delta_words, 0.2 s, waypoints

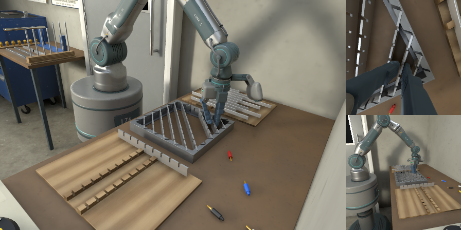R 180 419 748, 1 100 1, 99 -1 10, 11. Base. Camera 1273, 3 47 88, 100 -6 0

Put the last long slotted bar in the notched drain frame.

R left 5 up 23 near 4 tipaway 0 B500499500
